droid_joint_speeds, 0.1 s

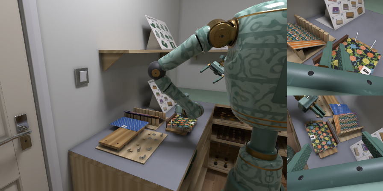R joints 74 -5 -84 37 -70 84 -152, 469 151 330, -39 77 -50, 56 63 54, 110. L joints 19 61 -100 111 -21 -109 -22, 284 363 143, 91 29 -28, 25 -95 -16, 13. Torso joints 517. Base. Camera -781 484 507, 96 9 -25, 10 -100 0

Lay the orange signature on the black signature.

[0.00, -0.01, 0.00, -0.02, 0.00, 0.01, -0.02, 0.00, -0.34, 0.34, 0.34, -0.11, -0.27, 0.50, 1.88, 0.88, 0.000, 0.000, 0.000, 0.00]
